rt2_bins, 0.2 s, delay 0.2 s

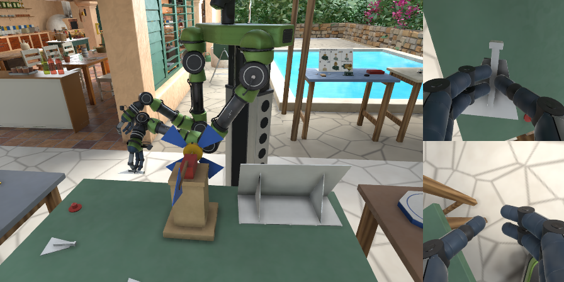R 449 -418 197, 29 -41 -86, -93 -34 -16, 18, tips 0 -18 146, 12 17 146, -12 17 146. L 522 -113 124, 22 18 -96, 78 56 29, 2, tips 0 9 144, 12 -10 146, -12 -10 146. Base. Camera 904 969 797, -55 -71 -44, -78 63 -2

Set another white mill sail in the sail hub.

0 128 128 128 128 128 128 219 128 128 128 128 128 128 128 128 128 115 145 142 145 107 128 255 128 128 128 128 128 128 128 128 128 128 128 128
